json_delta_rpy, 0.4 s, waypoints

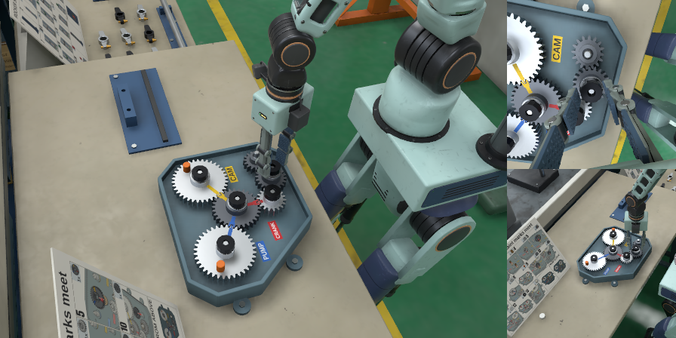R 298 -32 101, 0 -1 -100, -91 -42 0, 39. Base. Camera 605 551 828, -27 -60 -75, -94 34 7

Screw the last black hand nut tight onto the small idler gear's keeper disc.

{"arm": {"rotation": {"roll": 0.0, "pitch": -0.1, "yaw": 0.0}, "grip": 0.13}}
